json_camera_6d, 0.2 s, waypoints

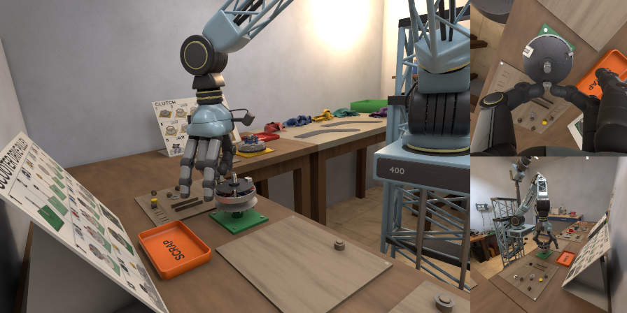R -40 49 678, 9 96 26, -45 27 -85, 8, tips 0 -19 158, 30 95 176, 0 12 161, -30 95 176. Base. Camera 321, -9 -96 -26
{"arm": {"position": [-0.040, 0.049, 0.678], "rotation": [0.889, 0.037, -0.457, -0.449, 0.271, -0.852], "gripper": 0.008, "thumb": [0.000, -0.019, 0.158], "index": [0.030, 0.095, 0.176], "middle": [0.000, 0.012, 0.161], "ring": [-0.030, 0.095, 0.176]}, "base": [0.000, 0.000, 0.000]}

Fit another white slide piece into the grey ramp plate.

{"arm": {"position": [-0.040, 0.052, 0.679], "rotation": [0.889, 0.037, -0.457, -0.449, 0.271, -0.851], "gripper": 0.000, "thumb": [0.000, -0.013, 0.155], "index": [0.030, 0.095, 0.176], "middle": [0.000, 0.003, 0.156], "ring": [-0.030, 0.095, 0.176]}, "base": [0.000, 0.000, 0.000]}
